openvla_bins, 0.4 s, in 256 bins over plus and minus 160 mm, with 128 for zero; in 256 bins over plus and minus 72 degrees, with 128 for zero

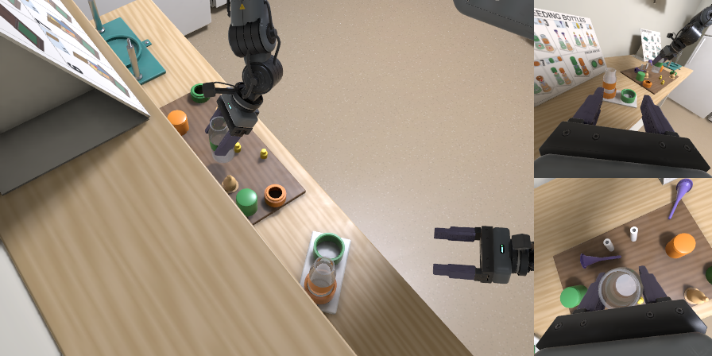R -114 -87 1347, -50 62 60, -37 -79 49, 55. L 329 139 1124, -96 -4 26, 18 -82 54, 66. Base. Camera 1197, 1 -54 -84

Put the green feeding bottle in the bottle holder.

189 155 105 129 115 104 130 128 128 128 128 128 128 179 128 128 128
